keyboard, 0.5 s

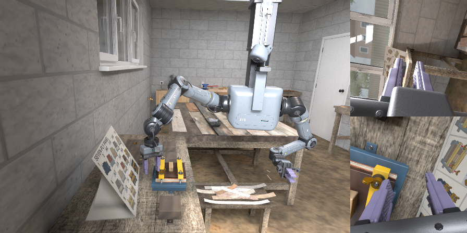R -99 478 892, 0 100 0, -85 0 -52, 52. L 650 577 1016, -14 1 -99, 0 100 1, 20. Base. Camera 597, 1 24 97, 100 -3 0

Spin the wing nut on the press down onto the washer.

R> d37 w10
